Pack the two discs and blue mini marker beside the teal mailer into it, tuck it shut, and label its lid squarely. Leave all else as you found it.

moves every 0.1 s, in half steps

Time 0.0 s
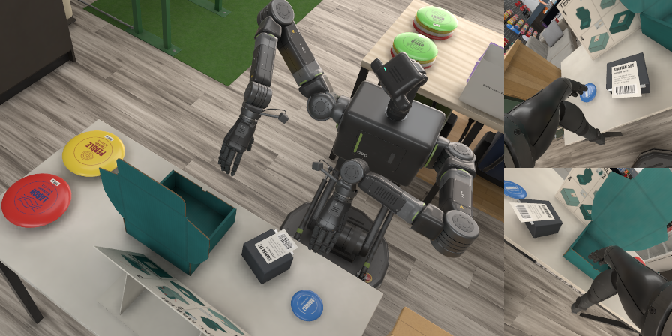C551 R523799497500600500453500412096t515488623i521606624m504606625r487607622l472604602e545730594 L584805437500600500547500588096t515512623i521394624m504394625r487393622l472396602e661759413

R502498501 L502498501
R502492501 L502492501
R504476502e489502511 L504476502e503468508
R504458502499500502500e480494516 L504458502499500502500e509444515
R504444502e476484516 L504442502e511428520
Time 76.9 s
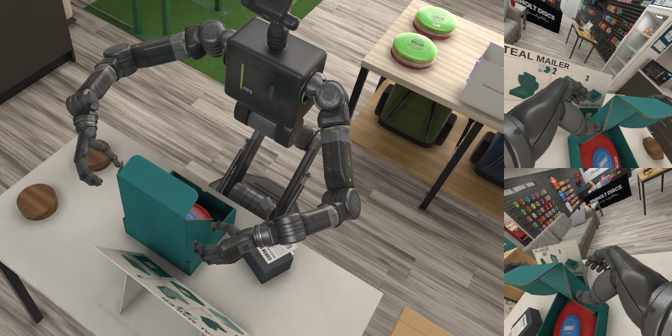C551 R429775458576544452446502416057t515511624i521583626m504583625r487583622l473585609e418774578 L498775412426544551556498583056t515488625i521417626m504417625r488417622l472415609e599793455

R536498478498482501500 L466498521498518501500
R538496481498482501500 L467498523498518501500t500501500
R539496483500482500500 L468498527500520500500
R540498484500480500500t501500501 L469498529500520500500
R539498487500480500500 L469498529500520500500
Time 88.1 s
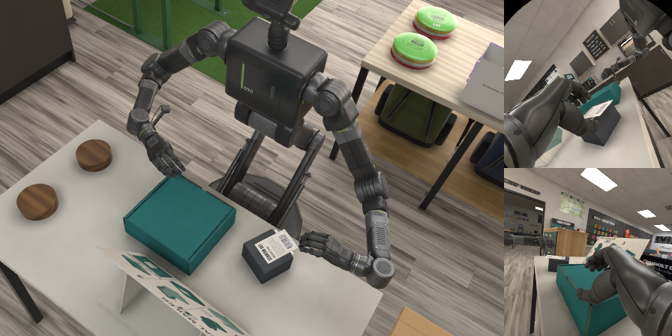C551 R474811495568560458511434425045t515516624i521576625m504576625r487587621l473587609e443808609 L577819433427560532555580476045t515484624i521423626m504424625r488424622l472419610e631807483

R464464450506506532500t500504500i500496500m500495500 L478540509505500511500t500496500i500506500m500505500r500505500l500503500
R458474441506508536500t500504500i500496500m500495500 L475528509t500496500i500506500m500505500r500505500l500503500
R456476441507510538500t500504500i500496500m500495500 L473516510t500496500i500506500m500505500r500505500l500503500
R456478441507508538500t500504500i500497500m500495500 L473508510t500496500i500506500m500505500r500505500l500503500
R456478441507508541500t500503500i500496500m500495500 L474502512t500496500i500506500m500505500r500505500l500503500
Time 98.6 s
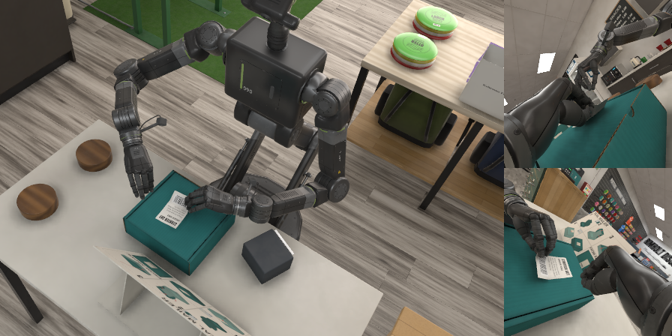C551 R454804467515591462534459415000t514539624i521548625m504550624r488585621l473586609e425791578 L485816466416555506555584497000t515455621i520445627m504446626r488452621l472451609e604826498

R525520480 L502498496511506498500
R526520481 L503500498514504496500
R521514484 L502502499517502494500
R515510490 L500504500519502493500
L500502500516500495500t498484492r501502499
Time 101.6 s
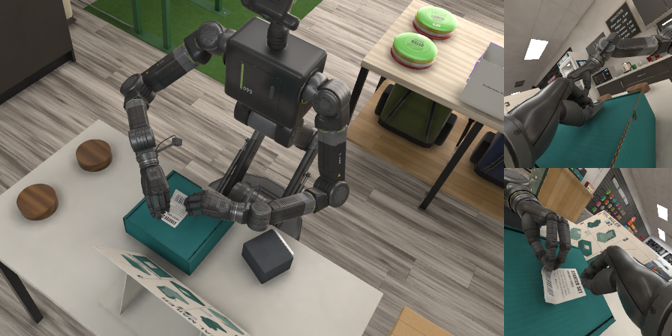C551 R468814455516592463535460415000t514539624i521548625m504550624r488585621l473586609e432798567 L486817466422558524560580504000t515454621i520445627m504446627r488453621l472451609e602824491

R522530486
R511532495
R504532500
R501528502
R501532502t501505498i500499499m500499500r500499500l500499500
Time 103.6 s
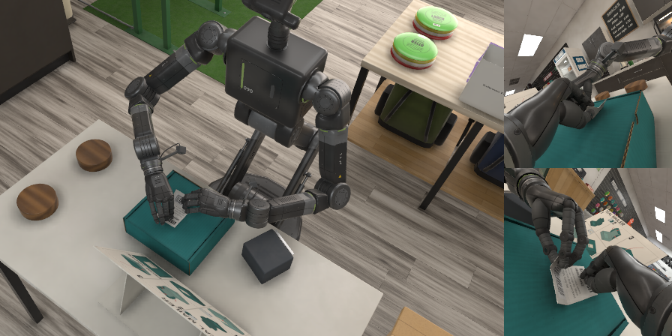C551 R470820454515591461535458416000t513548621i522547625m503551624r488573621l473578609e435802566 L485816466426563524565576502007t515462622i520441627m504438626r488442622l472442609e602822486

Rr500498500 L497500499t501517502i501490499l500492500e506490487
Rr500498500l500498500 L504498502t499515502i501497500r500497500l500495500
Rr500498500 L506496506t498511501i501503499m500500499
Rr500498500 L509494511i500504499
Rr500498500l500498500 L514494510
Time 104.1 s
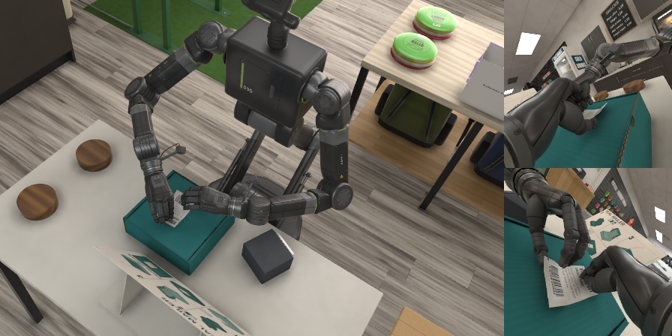C551 R470820454516591461535458416000t513548621i522547625m503551624r488570621l473576609e435801567 L485815468427564524566575502028t512479624i521437625m504436625r488437622l472435609e604821485

Rr500498500 L517500513t502500500
Rr500498500 L520502513t504498500
Rr500498500l500499500 L520502516t506497500
Rr500498500l500499500 L517502513t502494500
Rr500498500 L513502513t500493500
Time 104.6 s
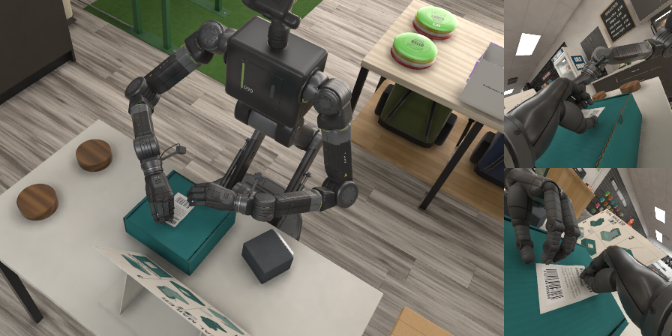C551 R470820454515591461535458416000t513548621i522547625m503551624r488566621l473574609e435801566 L490815472427564524566575502023t516474624i521437625m504436625r488437622l472435609e608821488

Rr500498500l500499500 L513492513t499494500
L513482513
Rr500498500l500499500 L510478508
L504488502
Rr500498500l500499500
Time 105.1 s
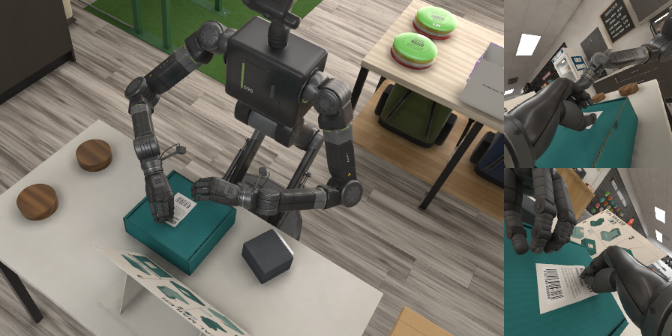C551 R470820454515591461535458416000t513548621i522547625m503551624r488563621l473573609e435801566 L492812475427564524566575502018t515470624i521437625m504436625r488437622l472435609e612820488

Rr500498499
hold
Rl500499500
hold
L497500495
L496502493
Rl500499500
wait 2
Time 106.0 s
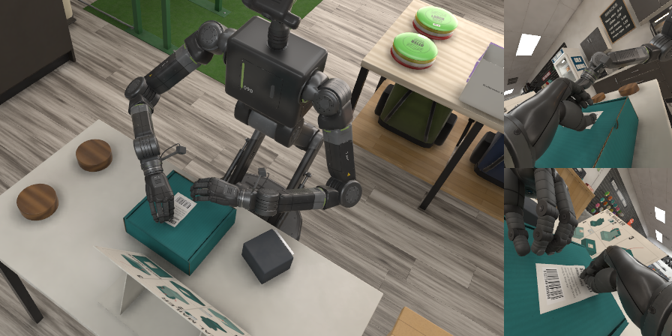C551 R470820454515591461535458416000t513548621i522547625m503551624r488562620l473571609e435801566 L492812474427564524566575502018t515470624i521437625m504436625r488437622l472435609e611820488

L511494484498498497500t500504500i500496500m500497500r500496500l501496500
L527488471497494495500t500509500i500490500m500491500r500490500l501490500
R502526499 L549476450495488492500t500514500i500486500m500486500r500490500l500488500
R505524497 L565470438493484488500t500517500i500484500m500485500r500485500l500485500
R510516496 L576462426489482486500i500488500m500488500r500488500
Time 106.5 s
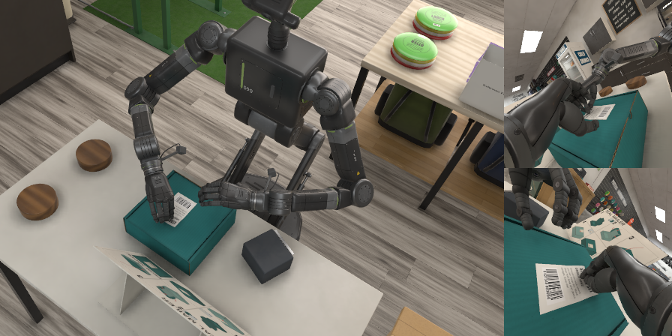C551 R470820454515591461535458416000t512548621i522547625m503551624r488562620l473571609e435801566 L502808464430570515571571504052t515486625i521420625m504420625r488421622l472418609e619815484

R514510496 L578462425489484486500r500491500l501495500
R520506506i498492496 L580462424490482485500i500498500l500498500
R526502519 L579462427490482485500l500498500
R532502539 L579462429490482485500
R536502553 L574462434490484488500
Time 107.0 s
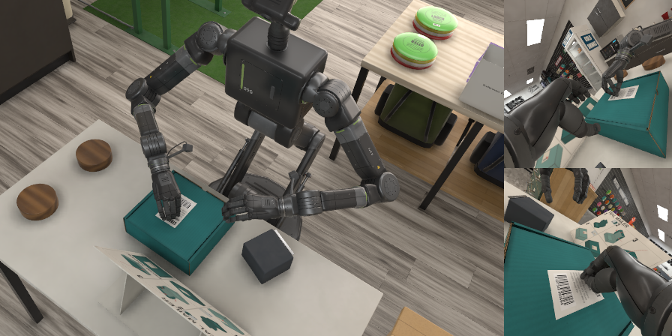C551 R476820458515591462535459416000t512547622i521547624m503551625r488562620l473571609e436803567 L522799444438578498578562510060t515491624i521416625m504416625r488415622l473413609e635800479

R537502562 L558470449491486489500
R534502561 L539478464493490493500
R522500557 L519488481
R507500552t505513494
R481500541
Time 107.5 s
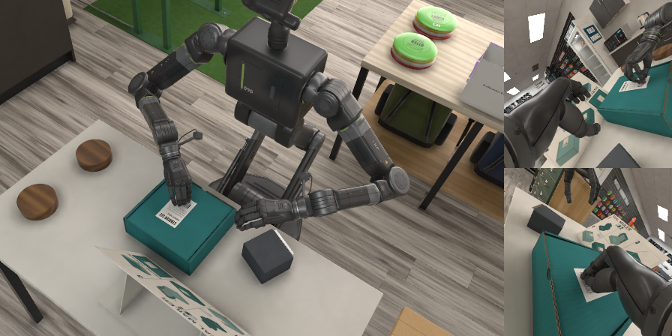C551 R482820472515591463535460415000t512547622i521547624m503551625r488562620l473571609e436805578 L529795437441580492580559512060t515491624i521416625m504416625r488415622l473413609e641793478

R458500524
R452500492
R458500463t505514494
R463500445
R464500440
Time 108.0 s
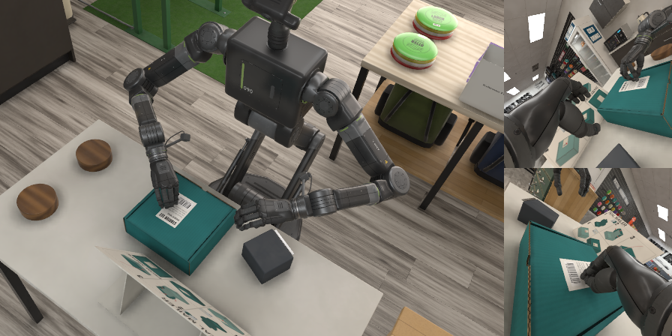C551 R471820466516591463535460415000t512547622i521547624m503551625r488562620l473571609e432801578 L529795437441580491580559512060t515491624i521416625m504416625r488415622l473413609e641793478

R466500441
R466498446
R471480469
R477458493
R484452508l500499500
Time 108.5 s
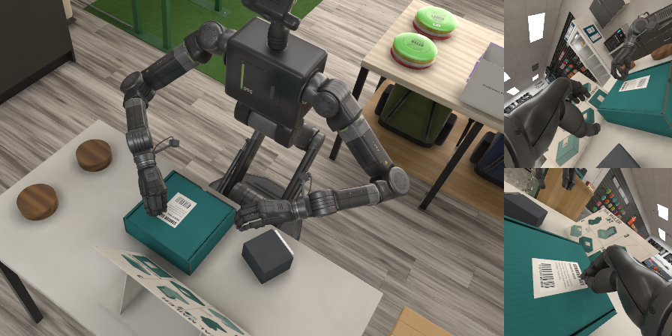C551 R464815458516592463535460415000t512547622i521547624m503551625r488562620l473571609e431798570 L528795437441580492580559512060t515491624i521416625m504416625r488415622l473413609e641793478

R490464511
R497480507
hold
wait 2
Rt504506498i499496498m501496498r500501501
Rt503497501i500501501m501499500r500502501 L499498503
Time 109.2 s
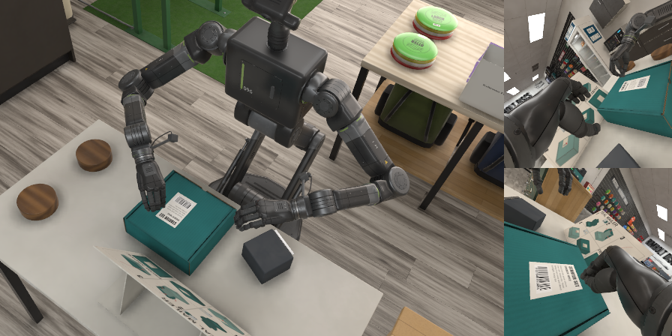C551 R463812459516592463535460415000t512547622i521547624m503551625r488562621l473570609e430796570 L529795437441580492580559512060t515491624i521416625m504416625r488415622l473413609e641793478

Rt502497501i501502501 L501498506
R497498502m500499500 L500496507
Rt501498500
Rt501498500 L499496503
hold
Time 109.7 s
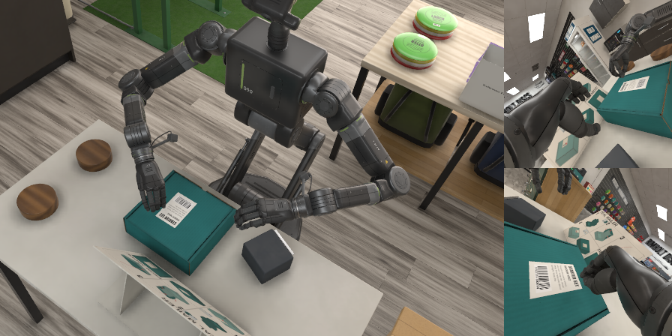C551 R463812459516592463535460415000t513544622i523549625m503551626r488564621l473570609e430796570 L529795438441580492580559512060t515491624i521416625m504416625r488415622l473413609e641793478

Ri500501500
R498498504t501498500l499500500
R490492518497502499500t501490502i502509502m499508501r500505501l499504501
R478484537494504499500t500475502i502524503m498526503r500514501l499511501
R459472563491506496500t501469501i502532502m500533501r500513500l500514500
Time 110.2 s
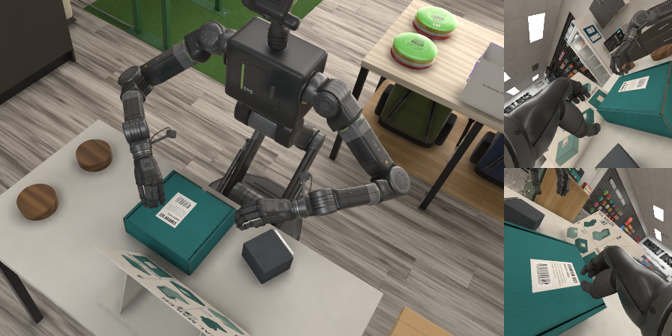C551 R461810463515591460533458416024t513527624i524563628m502568628r488573622l472578610e429796574 L529795438441580492580559512060t515491624i521416625m504416625r488415622l473413609e641793478

R446464586487508494500t500475500i500525500m501522499r500515499l501509499
R437458599485510495500t501486500i498515498m502511497l501506499
R438456600485510495500t501495500i498507498m501503498
R438454600485510495500
R439458598487510494500i499502499e489414630
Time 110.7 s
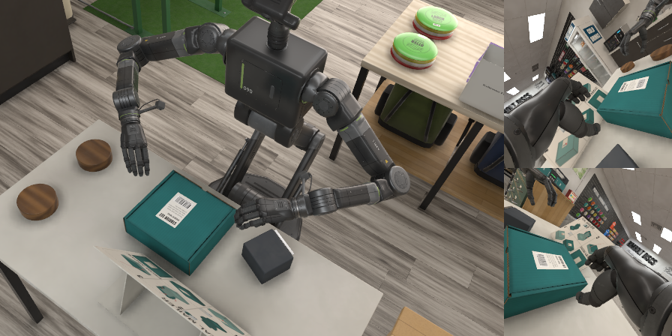C551 R446799487515584448524446419061t514509624i522585626m504585625r488585621l473587609e424786604 L529795438441580492580559512060t515491624i521416625m504416625r488415622l473413609e641793478

R451468576490508495500t501501501i499500500e494418600
R465478553492506495500
R483488525
hold
hold
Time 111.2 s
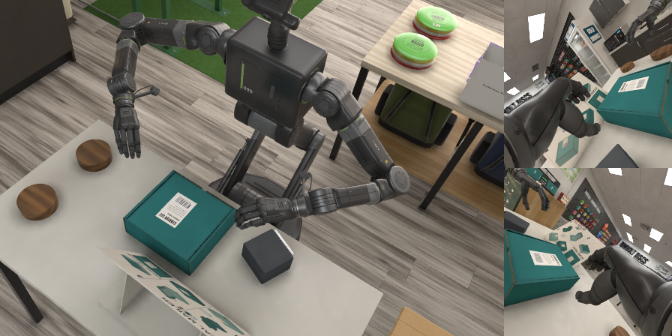C551 R440795496515581443520442421060t515510625i521584626m504585625r488585621l473587609e424772619 L529795438441580491580559512060t515491624i521416625m504416625r488415622l473413609e641793478

R499500498
hold
hold
hold
hold
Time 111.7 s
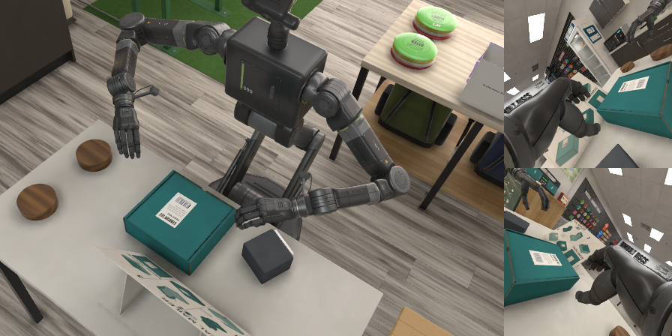C551 R440795496515581444520442421060t515510625i521584626m504585625r488585621l473587609e424773619 L529795438441580491580559512060t515491624i521416625m504416625r488415622l473413609e641793478

hold
hold
hold
hold
hold
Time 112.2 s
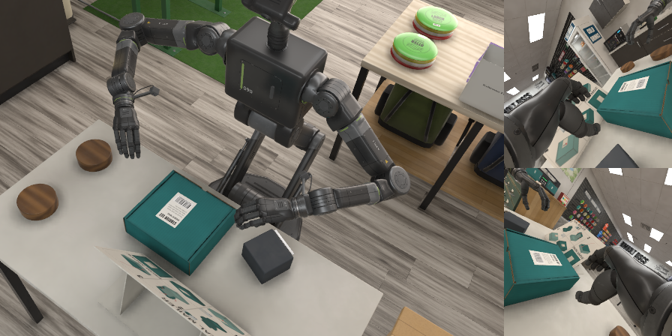C551 R440795496515581444520442421060t515510625i521584626m504585625r488585621l473587609e424773619 L529795438441580491580559512060t515491624i521416625m504416625r488415622l473413609e641793478

done
